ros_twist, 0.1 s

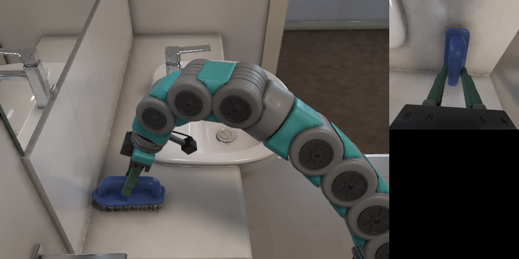R 597 263 833, 29 26 -92, -68 73 0, 30. Camera 162 499 1426, 52 -52 -68, -72 -70 -1

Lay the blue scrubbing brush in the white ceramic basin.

twist: {linear: {x: 0.001, y: -0.005, z: -0.001}, angular: {x: 0.00, y: 0.00, z: 0.00}}
gripper: {position: 0.026}
